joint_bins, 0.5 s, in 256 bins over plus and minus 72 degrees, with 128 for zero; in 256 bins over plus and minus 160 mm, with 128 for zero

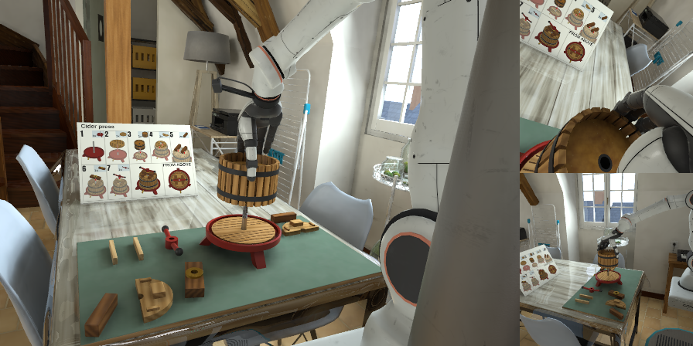R joints -3 5 110 -32 35 25, 657 1 251, 1 -2 -100, 97 -25 2, 136, tips 21 -16 173, 30 159 170, 6 158 173, -18 153 171, -39 148 145. Torso joints 461. Base. Camera -160 338 463, 88 -40 -25, -39 -92 9

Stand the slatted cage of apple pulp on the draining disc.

128 137 137 115 110 152 255 128 128 128 129 129 127 128 128 128 127 127 128 128 128 128 128 128 128 128
